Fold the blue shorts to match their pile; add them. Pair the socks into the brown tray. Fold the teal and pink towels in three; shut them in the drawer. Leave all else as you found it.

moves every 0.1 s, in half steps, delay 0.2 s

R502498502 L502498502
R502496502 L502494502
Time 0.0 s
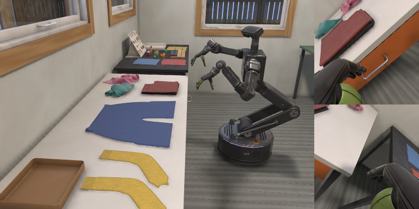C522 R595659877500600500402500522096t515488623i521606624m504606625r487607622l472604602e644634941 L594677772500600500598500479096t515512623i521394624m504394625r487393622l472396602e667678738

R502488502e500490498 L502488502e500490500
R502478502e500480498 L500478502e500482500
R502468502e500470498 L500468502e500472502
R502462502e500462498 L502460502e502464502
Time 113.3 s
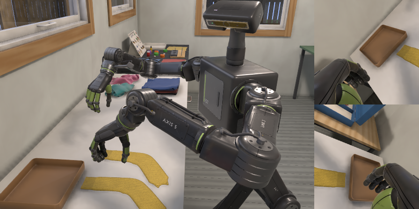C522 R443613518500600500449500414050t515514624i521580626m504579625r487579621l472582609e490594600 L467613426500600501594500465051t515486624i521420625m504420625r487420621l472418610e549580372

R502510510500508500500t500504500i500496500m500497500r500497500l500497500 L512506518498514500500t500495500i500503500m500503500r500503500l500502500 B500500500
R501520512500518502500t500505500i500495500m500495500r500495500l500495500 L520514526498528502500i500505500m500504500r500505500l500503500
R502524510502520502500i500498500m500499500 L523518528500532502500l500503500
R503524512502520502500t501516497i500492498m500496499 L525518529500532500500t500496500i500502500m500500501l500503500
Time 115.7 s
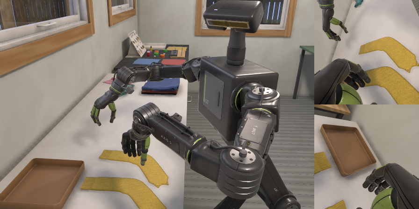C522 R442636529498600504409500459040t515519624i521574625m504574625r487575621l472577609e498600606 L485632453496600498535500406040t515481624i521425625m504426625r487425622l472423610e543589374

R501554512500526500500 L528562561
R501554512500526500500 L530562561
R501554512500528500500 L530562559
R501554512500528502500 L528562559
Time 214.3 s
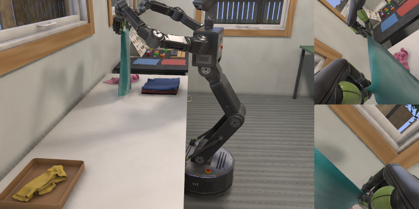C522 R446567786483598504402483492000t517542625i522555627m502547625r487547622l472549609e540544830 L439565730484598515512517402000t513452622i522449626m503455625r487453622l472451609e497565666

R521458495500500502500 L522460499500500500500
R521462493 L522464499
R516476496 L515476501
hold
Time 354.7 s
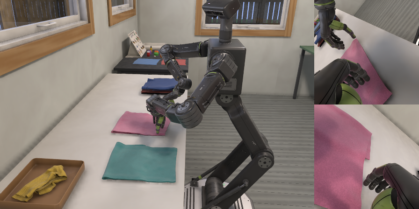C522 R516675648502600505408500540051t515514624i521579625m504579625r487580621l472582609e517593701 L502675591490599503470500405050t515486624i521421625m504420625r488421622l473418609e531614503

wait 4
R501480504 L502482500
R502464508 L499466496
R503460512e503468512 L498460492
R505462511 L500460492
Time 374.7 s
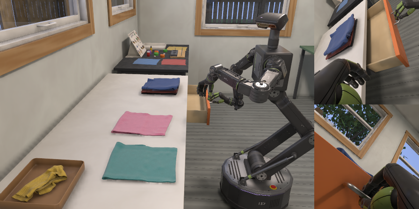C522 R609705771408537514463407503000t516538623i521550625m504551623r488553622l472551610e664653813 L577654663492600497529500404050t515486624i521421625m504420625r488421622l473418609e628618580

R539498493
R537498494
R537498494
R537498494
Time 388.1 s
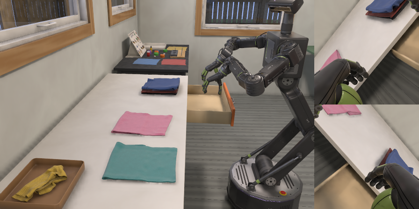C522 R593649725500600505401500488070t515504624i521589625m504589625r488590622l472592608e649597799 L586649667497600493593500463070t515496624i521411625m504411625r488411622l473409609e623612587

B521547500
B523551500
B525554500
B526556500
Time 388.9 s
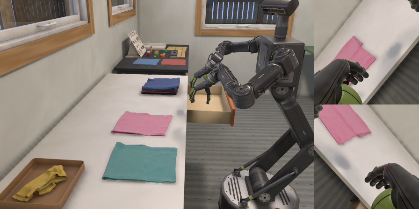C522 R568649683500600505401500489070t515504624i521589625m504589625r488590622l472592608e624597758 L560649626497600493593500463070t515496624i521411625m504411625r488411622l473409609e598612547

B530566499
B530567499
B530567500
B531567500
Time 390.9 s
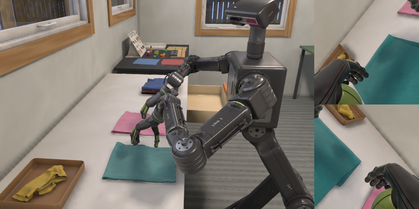C522 R494649565500600505401500489070t515504624i521589625m504589625r488590622l472592608e550597639 L486649507497600493593500462070t515496624i521411625m504411625r488411622l473409609e523612428

B509519500
B506514500
B504509500
B502505500
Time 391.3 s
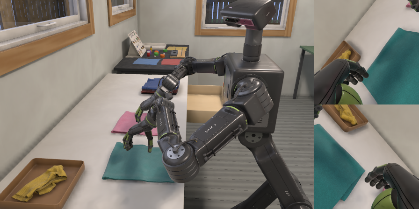C522 R489649556500600505401501489070t515504624i521589625m504589625r488590622l472592608e544597629 L480649498497600493593500462070t515496624i521411625m504411625r488411622l473409609e516612418

hold
hold
hold
hold
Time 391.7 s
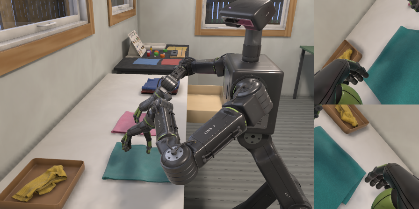C522 R488649554500600505401500489070t515504624i521589625m504589625r488590622l472592608e543597626 L480649496497600493593500462070t515496624i521411625m504411625r488411622l473409609e515612415

hold
R498518492500498500500 L503520495
R495540487 L505540495500498500500
R492548483500496500500 L507548494500496500500
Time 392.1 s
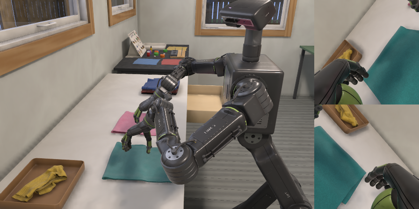C522 R488649554500600505401500489070t515504624i521589625m504589625r488590622l472592608e543597626 L479649496497600493593500462070t515496624i521411625m504411625r488411622l473409609e515612415

R492546483500496502500 L507546494
R494548483500496502500 L506548492500496500500
R494548485500496500500 L506548492
R493544485500496500500 L505546495500498500500
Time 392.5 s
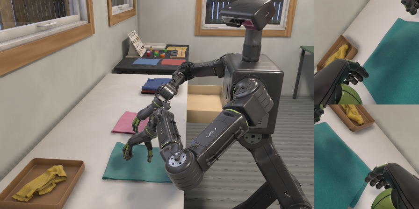C522 R486660551499600505401500486070t515504624i521589625m504589625r488590622l472592608e541603623 L480660495498600493593500464070t515496624i521411625m504411625r488411622l473409609e518616414

R493542485500496502500e492520483 L505544493500498500500
R498526490e493508489 L505526497
hold
hold
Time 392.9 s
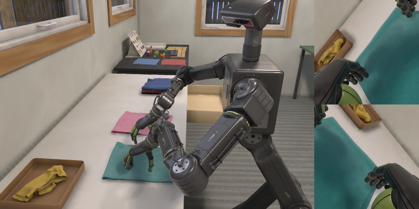C522 R484670547499600506401500483070t515504624i521589625m504589625r488590622l472592608e540608619 L481670494498600493594499466070t515496624i521411625m504411625r488411622l473409609e522621414

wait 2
L500498500
R502500500 L500500500
R502506500 L502504500500498502500
R502510500 L502508500
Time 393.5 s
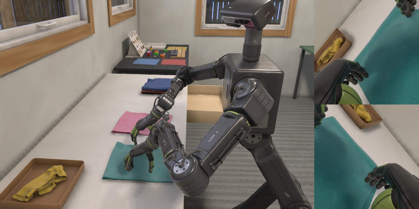C522 R484670547499600505401500483070t515504624i521589625m504589625r488590622l472592608e539608619 L481670494498600493594500466070t515496624i521411625m504411625r488411622l473409609e522621413

R500510500 L502510502
R500508500 L502510502
R502508500 L502510500
R502510500 L502510500
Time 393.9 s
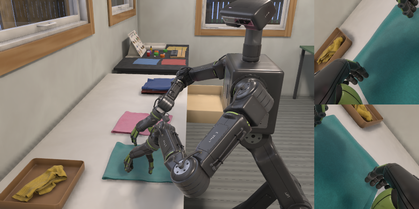C522 R484672547499600505401500483070t515504624i521589625m504589625r488590622l472592608e540609619 L481672494497600493594500467070t515496624i521411625m504411625r488411622l473409609e523622414

R502510500 L502510500
R502510502 L502508500
R502508502 L500508502
R502508500 L500508502
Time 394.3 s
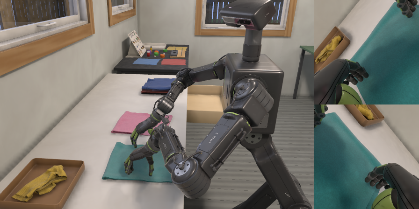C522 R484675547499600505401500483070t515504624i521589625m504589625r488590622l472592608e540610618 L481675494497600493594500467070t515496624i521411625m504411625r488411622l473409609e523623414

R502508500500500498500 L502508500e498498500
R502508500 L502508498
R502508500 L502508498
R502508500 L502510500
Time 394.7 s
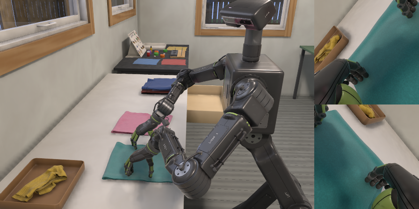C522 R484677547500600505401500483070t515504624i521589625m504589625r488590622l472592608e540611618 L481677494497600493594500467070t515496624i521411625m504411625r488411622l473409609e524624414

R500508500 L502510500
R502496500 L502496500m499500501
R502492500
Ri501500500m500501500 Li500500501
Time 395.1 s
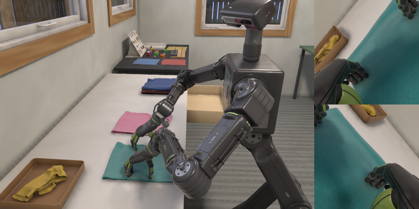C522 R484679547500600505401500483070t515504624i521589625m504589625r488590622l472592608e540612618 L481678494496600494594501467070t515496624i521411625m504411625r488411622l473409609e524624414

hold
hold
Li500499500
R500500502 L504502499
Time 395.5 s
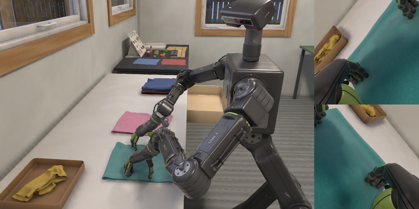C522 R484678547500600505401501483071t515504624i521589625m504589625r488590622l472592608e540612618 L481678494497600493594501467070t515496624i521411626m504411625r488411622l473409609e524624414

R500502502 L504504499
R502504500 L502504500
R502506500i499500500 L502504498m501500500
R502506500m500499500 L502506498i501499499
hold
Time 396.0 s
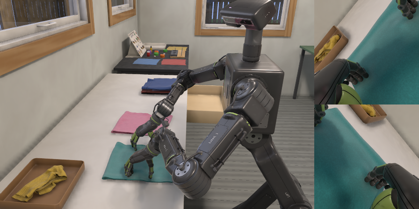C522 R484679547500600505401501483071t515504624i521589625m504590625r488590622l472592608e540612618 L481678494497600493594501467070t515496624i521411626m503410625r488411622l473409609e524624414

R502504502 L502506500
R502506502
L504506499
hold
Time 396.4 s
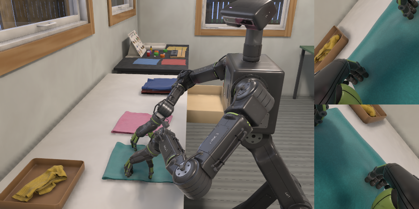C522 R484679547499600505401500483071t515504624i521589625m504589625r488590622l472592608e541613618 L481678494496600494594501467070t515496624i521411625m504411625r488411622l473409609e524624414

Rm500500501 Li500499501
hold
Lm500500501
Rt500507500i500495500m500495500r500496500l500491501 Lt500494500i500504500m500505500r500504500l500505501
R502506502
Rt500507500i500495500m500495500r500496500l500493501 Lt500494500m500505500r500504500l500505500
Rt500506500i500494500m500495500r500496500l500494500 Lt500495500i500505500m500505500r500505500l500504500
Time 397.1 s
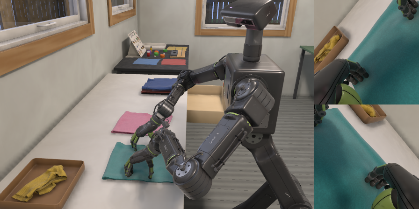C522 R484679547499600505401499483068t515505624i521589625m504588625r488589622l473589609e541613618 L481678494496600494594502467069t515495624i521411626m504411625r488412622l473411609e524624414

Rm500495500r500495500 L506508499t500495500i500505500m500505500l500504500
R507506503500502498500t500505500i500494500m500495500r500495500l500496500 Lt500495500i500505500m500505500r499505500l500504500
Ri500495500m500495500r500495500l500495500 Lt500496500i500505500m500505500r499505500l500504500
R504508501t500504500i500495500m500495500r500495500l500495500 L505508497499500496500t500496500i500505500m500505500r500505500l500504500
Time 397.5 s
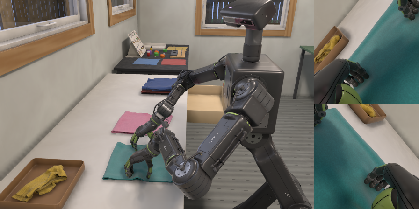C522 R483679547498600505401499483056t515513624i521584625m504583625r488583622l473579609e541613618 L480678494496600494594502467059t515488624i521414625m504415625r488418622l473417609e524624414

Rt500504500i500495500m500495500r500495500l500495500 Lt500496500i500505500m500505500r500506500l500504500
Ri500495500m500495500r500495500l500495500 Lt500496500i500505500m500505500r500506500l500504500
Rt500504500i500495500r500494500l500495500 Lt500496500i500505500m500505500r500506500l500504500
R507506503i500495500m500496500r500494500l500495500 Li500505500m500505500r500506500l500504500
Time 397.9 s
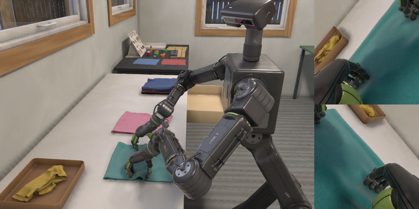C522 R483679547498600505401499484048t515517624i521580625m504579625r488577622l473573609e541613618 L480678494496600494594502467051t515484624i521417625m504419625r487424622l473423609e524624414

Rt500504500i500495500m500496500r500494500l500495500 Lt500495500i500503500m500502500r500497500l500498500
R505508503i500501500m500496500r500494500l500495500 Lt501481496i500511499m500505499l500497500
Rt500504500i500501500m500496500r500494500l500495500 Lt503468490i499518497m500509498r500497499l500498500
Rm500501500r500494500l500495500 Lt503468488i499521496m500512498r500501499l500502500
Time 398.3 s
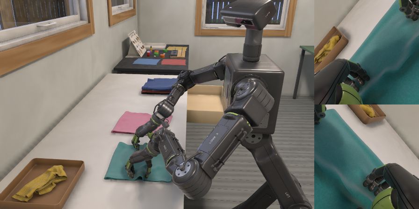C522 R483679547498600504401499484041t515520624i521576625m504575625r488570622l473567609e541613618 L480678494496600494594502467045t515480624i521420625m504422625r487430622l473426609e524624414

Rt501504500r500494499l500495500 Lt502479491i499518496m500511498r500505500l500505500
Rt500504500r500494499l500495500 Lt501489496i499514497m500509499r500506500l500507500
R505506503t500505500r500494500l500495500 L505508495t501489496i499515497m500508499r500506500l500506500
Rt500504500l500495500 Lt501488494i500516496m500508498r500505500l500505500
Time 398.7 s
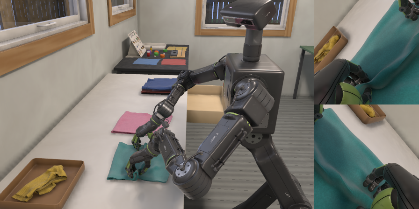C522 R483679547498600504401499483038t515523624i521577625m504575625r488562622l473560609e541613618 L481678495496600494594501467005t517452617i521433623m504431623r487428621l472426609e524624414

Rt500504500r500495500l500495500 Lt502486494i500517496m500509498r500505500l500504500
Rt500504500r500494500l500495500 Lt502485493i500517495m500509498l500503500
Rt500505500r500494500l500495500 Lm500509498r500503500l500503500
R503508503r500494500 Lt501484492i499518494m500510497r500503500l500503500
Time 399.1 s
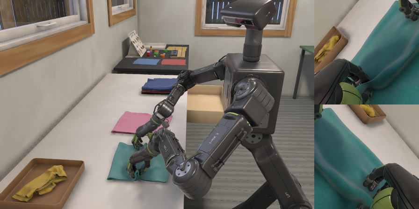C522 R484679547498600504401499483034t515527624i521577625m504575625r488556622l473554609e541613618 L480678495496600494594502467003t517452618i521434624m504434624r487436622l472434610e524624414

Rt500505500r500494499
Rt500505500m500501501 L505508495t501483492i499519494
R505506503t500505500 Lt501483491m500510496r500502500l500501500
Rt500505500
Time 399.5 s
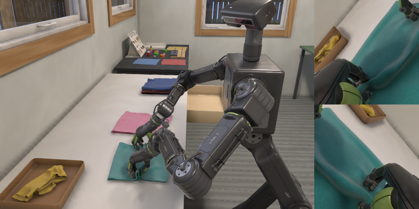C522 R483679547498600504401499483029t515532624i521577625m504575625r487550622l473549609e541613618 L481678495496600495594502467002t518452619i521434625m504435625r487439622l472437610e524624414

Rt500506499 Lt501482490i499520493m500511496l500501500
Rt500506499
Rt500506499
Rt500505500 Lm501511496l500501500
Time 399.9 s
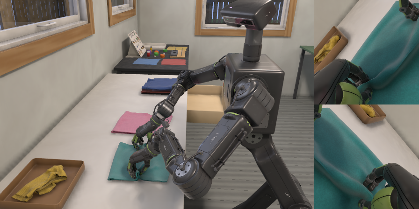C522 R484679547498600504401499483025t515536625i521577625m504575625r487548622l473549609e541613618 L481678495496600495594502467002t518452619i521435625m504436625r487440622l472438610e524624414

hold
R503508503t500506500 L505508495r500502500
Rt500506499
R503506503t500507499
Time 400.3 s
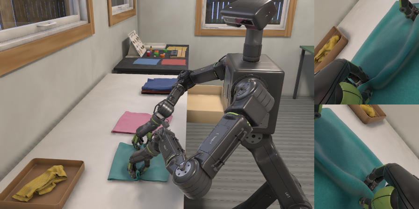C522 R484679547498600504401499483022t515540625i521578625m504576625r487548622l473549609e541613618 L481678495496600494594502467001t518452619i521435625m504436625r487440622l472439609e524624414

Rt500508497i499497500m500498500r500517501l498512501
Rt502521491i499489499m500494499r500524500l500524500
Rt503531482i499482496m500490497r500520500
Rt503529482i499482496m500490497
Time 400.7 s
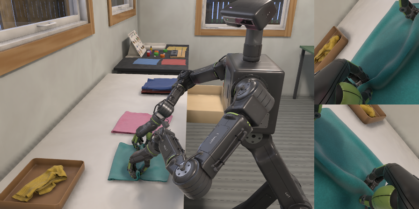C522 R484679547498600504401499483017t516544625i521577625m504576625r487551622l472552610e541613618 L481678494496600494594502467001t518452619i521435625m504436625r487441622l472440609e524624414

Rt503525484r500502500
hold
R505508503
hold
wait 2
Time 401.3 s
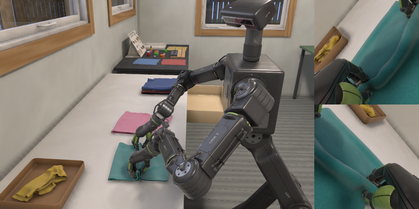C522 R483679547498600504401499483004t517554621i521574625m504573624r487571622l473573609e541613618 L481678494496600494594501467001t518452619i521435625m504436625r487441622l472440609e524624414

Rt503523485
hold
hold
hold
hold
hold
hold
Li499520493
hold
hold
hold
Lt501481490
hold
Lm500511496
hold
Li499521493l500501500
hold
hold
L505508497t501480489r500502499
Lm501511495
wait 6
R505500505 L505502497
R505494505501500496500 L505496497
R505488505 L505494497
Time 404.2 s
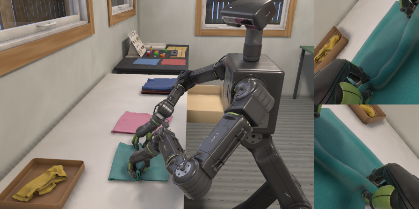C522 R484679547498600504401499483004t517554621i521574625m504573624r487571622l473573609e541613617 L481678494497600494594501467001t518452619i522435626m505437625r487442621l472440609e524624414

R503482505 L505490497497500497500t501480489
R503480503502500500500 L503486497i498521492
R504480501 L502484498
R502474502 L502476498
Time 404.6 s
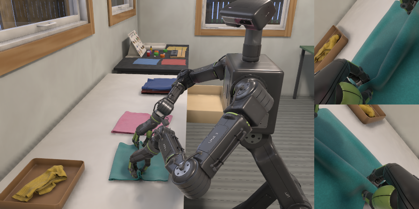C522 R484677548500600505401501483004t517554621i521573625m504573624r487571622l473573609e541612619 L481676494499600493594499467001t519452620i522435626m505437625r487443621l472440609e524623414

R500468502 L500468500
R498464500 L500464500
R498462500 L500464498
R500464502 L498462500
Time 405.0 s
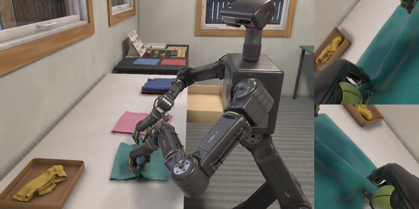C522 R484671548500600505401501483004t517554621i521573625m504572624r487571622l473573609e541610619 L481671494499600493594499467001t519452620i522435626m505437625r487443621l472440609e523622414

R500466500 L500466500
R500478500 L502480500
hold
hold
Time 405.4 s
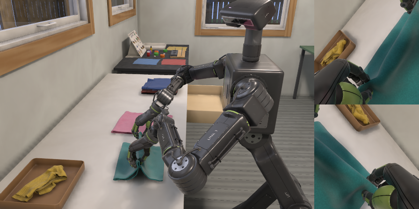C522 R484664548500600505401501483004t517554621i521573625m504572624r487571622l473573609e540607620 L481664494499600493594499467001t519452620i522435626m505437625r487443621l472440609e521619414

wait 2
R506478501500502500500e494484501 L500476500
R508458498 L500456502500502500500
R508450498500502500500 L500448502
R508450498500502500500 L500450502500504502500e485474499
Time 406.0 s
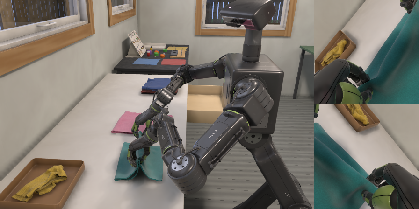C522 R484662548500600505401501484004t517554621i521573625m504572624r487571622l473573609e539605620 L481662494499600493594499467001t519452620i522435626m505437625r487443621l472440609e520618414

R508450498 L500450502500504502500
R507450496500502500500 L500448502
R508452498500502500500 L500450502500502500500
R508452500500502500500 L503450503500504500500
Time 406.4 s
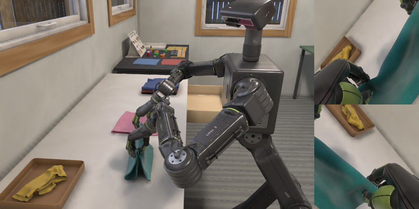C522 R485652548500600505401501485004t517554621i520573625m504572624r487571622l473573609e538600621 L480651494498600493593500464001t519452620i522435626m505437625r487443621l472440609e517613413

R511452504500504500500 L505450505500504500500
R511452504 L503450505500504500500
R511452502500502500500e497472505 L503450503
R509456502500504500500 L505454503500502500500
